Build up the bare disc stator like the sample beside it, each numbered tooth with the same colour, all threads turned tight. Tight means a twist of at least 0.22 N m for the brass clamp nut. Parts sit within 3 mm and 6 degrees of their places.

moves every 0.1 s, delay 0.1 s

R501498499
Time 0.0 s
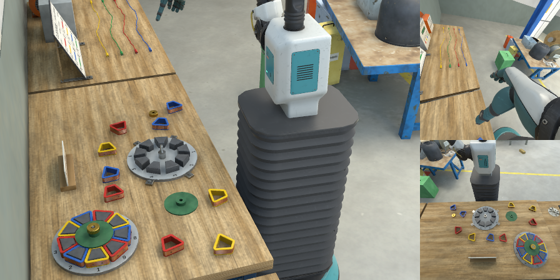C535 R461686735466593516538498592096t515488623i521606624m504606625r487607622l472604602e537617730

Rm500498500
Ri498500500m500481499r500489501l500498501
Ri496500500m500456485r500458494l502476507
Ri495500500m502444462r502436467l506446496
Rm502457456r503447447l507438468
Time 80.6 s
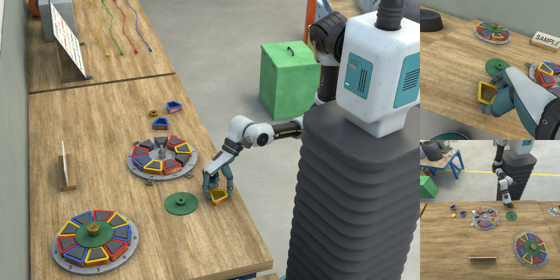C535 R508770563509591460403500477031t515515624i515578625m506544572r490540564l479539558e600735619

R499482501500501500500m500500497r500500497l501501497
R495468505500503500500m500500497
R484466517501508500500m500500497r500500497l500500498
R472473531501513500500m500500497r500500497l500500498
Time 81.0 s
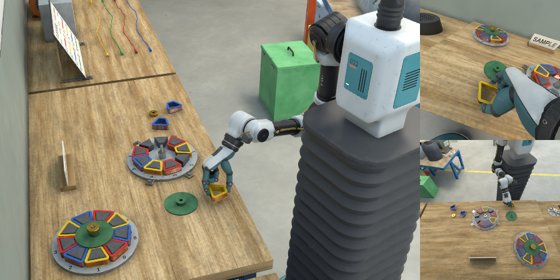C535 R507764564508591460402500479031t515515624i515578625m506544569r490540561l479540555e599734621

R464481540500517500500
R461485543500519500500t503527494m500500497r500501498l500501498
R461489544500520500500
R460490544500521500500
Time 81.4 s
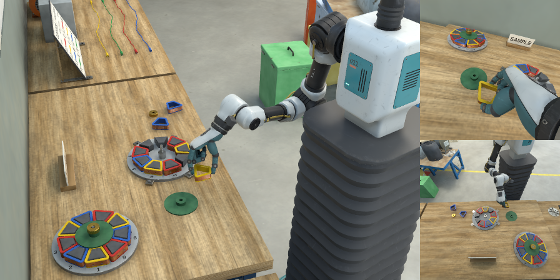C535 R491756581499592460400500504031t515515624i515578625m506544565r491540558l479540553e583726643

R460490543500521500500m500501498r499501499l500501499
R460490543500520500500
R460490544501520501500
R460491544501520501500r500501499
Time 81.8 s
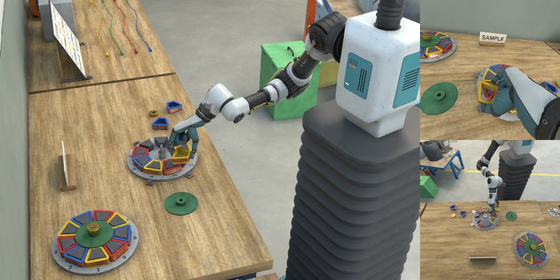C535 R475752599488591461405501531031t515515624i515578625m506545563r490541557l478542552e570715656

R460493544500521500500
R460497544500521500500
R462502542501520500500
R465508539501518501500
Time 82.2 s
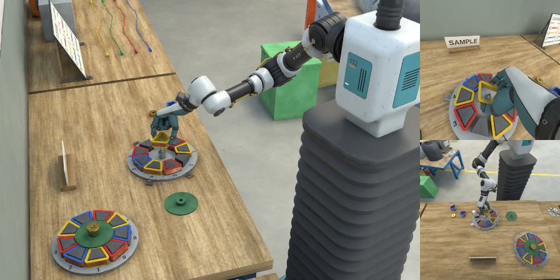C535 R458751618478591466418501557031t515515624i515578625m506545563r490542556l478542551e561711656

R473518530501514501500
R483525519501510500500
R493520508
hold
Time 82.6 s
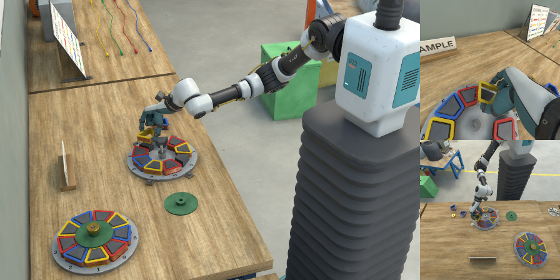C535 R448758629472592471428501570031t515515624i515578625m506545563r490542556l478542551e557715650

R501500499
hold
hold
R501499498
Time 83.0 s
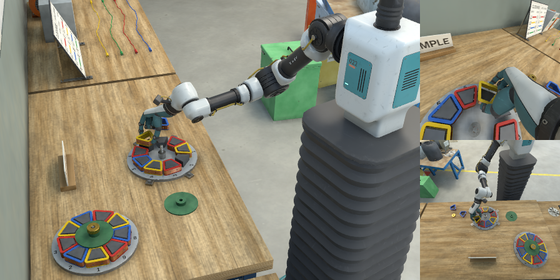C535 R447760630472592472429500571031t515515624i515578625m506545563r490542556l478542551e557716648

R501501498
R501502498500499500500
R501503499
R501504499
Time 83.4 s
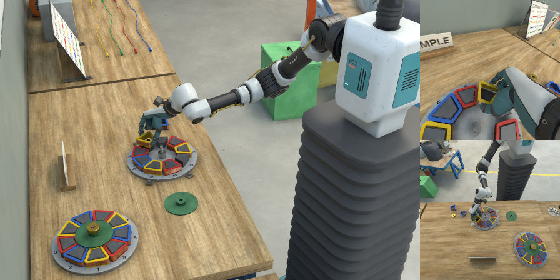C535 R447761629472592472429500570031t515515624i515578625m506545563r490542556l478542551e557716647

R501505500
R501504499
R501504499
R501504499
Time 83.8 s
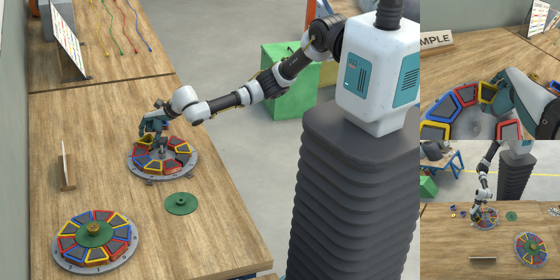C535 R447764629472592471429500570031t515515624i515578625m506545563r490542556l478542551e558718646

R501504499
R501504499
R501504499
R501505499
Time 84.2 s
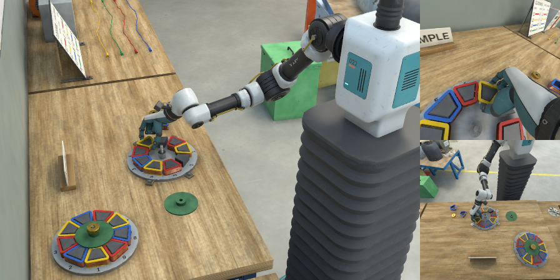C535 R447766629472592471429500570031t516515624i515578625m506545563r490542556l478542551e558718645

R501504499
hold
hold
Rt501516497i502484497
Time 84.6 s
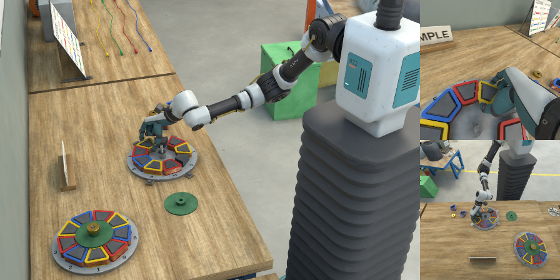C535 R447768629472592471429500570031t516515624i516578625m506545563r490542556l478542551e558719644

R501499500t500503500i500497500
R501498500t500498500i500502500
R501495500t500496500i500504500
R501481501500501500500t500492500i500508500m500500502r500499501l500499501
R502468505500504501500t500489500i500510500m500499506r500497503l500498504
R506467520500514501500t499493500i499506500m500498507r500499506l500499503
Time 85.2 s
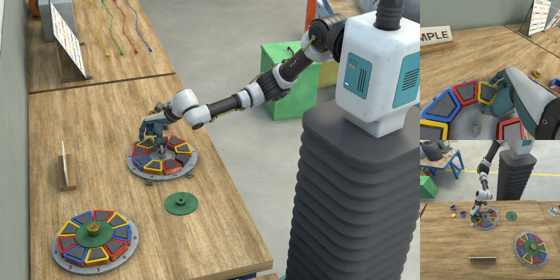C535 R448765630472592471429500570038t516511624i515582625m506545563r490542557l478541552e558718646

R511477535500525500500t499498500i500502500m500499507r500499505l501498503
R513488546500532500500m500500506l501499504
R513496551500536500500r500500502l501499504
R513504553500537500500m500500503r500500502
